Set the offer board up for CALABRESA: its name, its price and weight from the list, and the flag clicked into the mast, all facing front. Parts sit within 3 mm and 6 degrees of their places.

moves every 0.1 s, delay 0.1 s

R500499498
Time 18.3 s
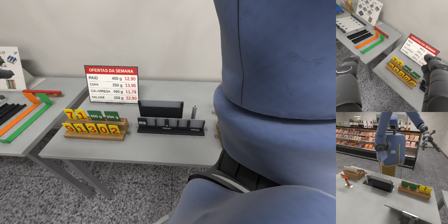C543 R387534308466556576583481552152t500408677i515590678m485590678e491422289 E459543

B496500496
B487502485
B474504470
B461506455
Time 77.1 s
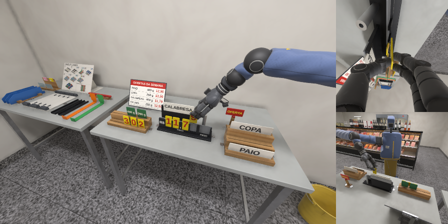C532 R538596401446582522472507404000t500488676i515509679m485510678e666523311 E502532

R501502502
hold
hold
hold
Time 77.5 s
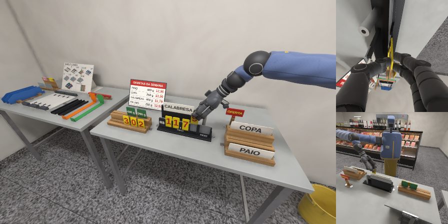C532 R539597402447582522471507404000t500488676i515509679m485510678e667523311 E502532

hold
R498498499
R497498499
hold
hold
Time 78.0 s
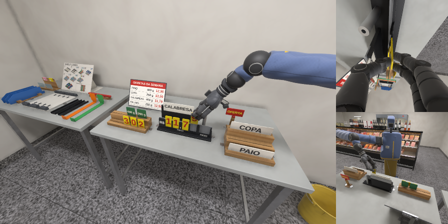C532 R538597402447582522471507404000t500488676i515509679m485510678e666522311 E502532

R499498499
hold
R499500499
R499502500498502500500
R499503502
R500503503499501500500
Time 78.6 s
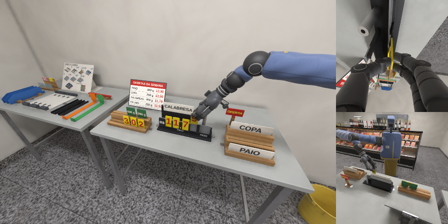C532 R538598402447582521469505405000t500488676i515509679m485510678e666523312 E502532

R500502503
R500501502
R499503501501501500500
R499506500
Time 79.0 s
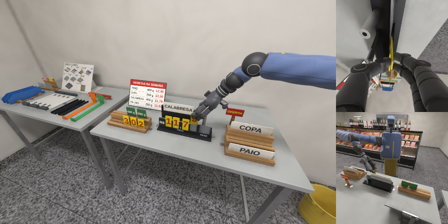C532 R539599404447582521469505405000t500488676i515509679m485510678e666524312 E502532

R499509499501503500500
R500511500501504499500
R500513501502505499500
R499515501502504499500
